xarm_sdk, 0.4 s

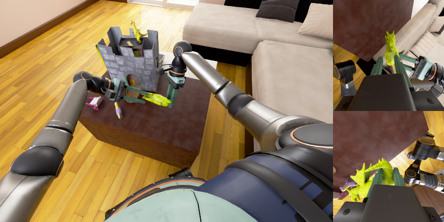R 452 -221 610, -21 32 -92, -97 1 22, 24. L 509 -122 642, -22 -80 -57, 44 -60 67, 27. Camera 105 -32 1109, 52 -26 -82, -45 -89 0
right.set_servo_cartesian([451.9, -221.0, 610.0, 166.3, 18.2, -95.0])
right.set_gripper_position(257)
left.set_servo_cartesian([508.7, -122.4, 642.1, 130.3, 28.8, 7.0])
left.set_gripper_position(291)

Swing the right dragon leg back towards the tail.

right.set_servo_cartesian([452.0, -220.8, 610.8, 166.4, 18.4, -95.0])
right.set_gripper_position(2)
left.set_servo_cartesian([508.7, -123.0, 641.1, 130.4, 28.7, 7.2])
left.set_gripper_position(79)
